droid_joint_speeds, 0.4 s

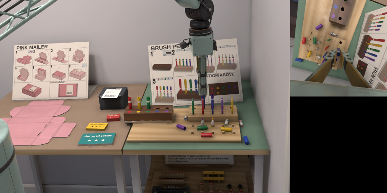R joints 39 63 71 0 46 -138, 785 -611 908, 0 0 -100, 99 15 0, 13. Torso joints 252. Base. Camera -761 -641 1519, 91 16 -38, 14 -99 -9

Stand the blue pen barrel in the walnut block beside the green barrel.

[-0.10, -0.21, 0.36, 0.01, -0.15, -0.20, 1.00, 0.000, 0.000, 0.000, 0.000]
